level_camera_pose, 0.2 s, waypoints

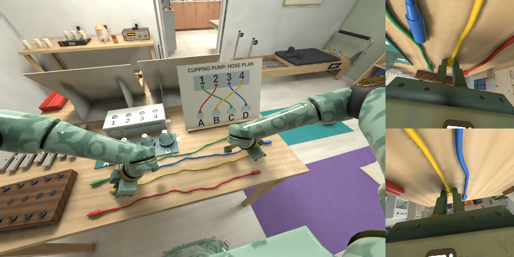R 287 494 305, 62 76 17, -27 1 96, 14. L -272 494 149, -62 77 -17, 27 1 -96, 14. Base. Camera 511, 0 75 67, 100 0 0
R572623326562576517473501596014 L432623287438577483527501404014 B500500500

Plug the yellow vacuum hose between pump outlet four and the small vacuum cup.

R572623326562576516474501596000 L432623287438577483528501404000
